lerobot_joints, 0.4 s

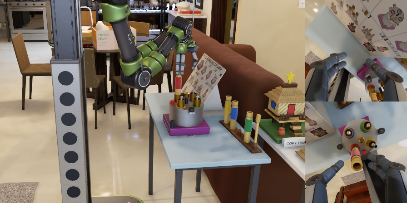R joints -41 13 115 22 -97 152, 404 114 1052, -2 -4 -100, -21 -98 5, 57, tips 0 -38 145, 12 36 147, -12 36 147. L joints 27 8 113 39 -104 123, 490 359 1010, 0 1 -100, 70 -72 -1, 45, tips 0 32 146, 12 -30 147, -12 -31 147. Torso joints 709. Base. Camera 103 -1559 1501, 9 94 -34, 100 -9 1
{"right_j1.pos": -41.5, "right_j2.pos": 13.4, "right_j3.pos": 115.3, "right_j4.pos": 21.5, "right_j5.pos": -96.6, "right_j6.pos": 152.5, "right_grip.pos": 45, "right_thumb_x.pos": 0.0, "right_thumb_y.pos": -38.0, "right_thumb_z.pos": 145.5, "right_index_x.pos": 11.5, "right_index_y.pos": 35.9, "right_index_z.pos": 146.9, "right_middle_x.pos": -11.5, "right_middle_y.pos": 36.5, "right_middle_z.pos": 147.1, "left_j1.pos": 27.4, "left_j2.pos": 8.5, "left_j3.pos": 113.5, "left_j4.pos": 38.8, "left_j5.pos": -104.1, "left_j6.pos": 122.6, "left_grip.pos": 36, "left_thumb_x.pos": 0.0, "left_thumb_y.pos": 31.8, "left_thumb_z.pos": 145.7, "left_index_x.pos": 11.5, "left_index_y.pos": -30.4, "left_index_z.pos": 146.9, "left_middle_x.pos": -11.5, "left_middle_y.pos": -30.7, "left_middle_z.pos": 146.8, "t1.pos": 708.7, "forward.pos": 0.0, "left.pos": 0.0, "turn_left.pos": 0.0}

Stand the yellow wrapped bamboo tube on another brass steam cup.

{"right_j1.pos": -33.5, "right_j2.pos": 20.1, "right_j3.pos": 104.4, "right_j4.pos": 23.2, "right_j5.pos": -94.0, "right_j6.pos": 148.5, "right_grip.pos": 47, "right_thumb_x.pos": 0.0, "right_thumb_y.pos": -39.3, "right_thumb_z.pos": 145.4, "right_index_x.pos": 11.5, "right_index_y.pos": 37.0, "right_index_z.pos": 146.8, "right_middle_x.pos": -11.5, "right_middle_y.pos": 37.5, "right_middle_z.pos": 147.0, "left_j1.pos": 27.4, "left_j2.pos": 8.5, "left_j3.pos": 113.5, "left_j4.pos": 38.8, "left_j5.pos": -104.1, "left_j6.pos": 122.6, "left_grip.pos": 36, "left_thumb_x.pos": 0.0, "left_thumb_y.pos": 31.7, "left_thumb_z.pos": 145.8, "left_index_x.pos": 11.5, "left_index_y.pos": -29.9, "left_index_z.pos": 146.9, "left_middle_x.pos": -11.5, "left_middle_y.pos": -31.5, "left_middle_z.pos": 146.7, "t1.pos": 708.6, "forward.pos": 0.0, "left.pos": -0.1, "turn_left.pos": 0.0}
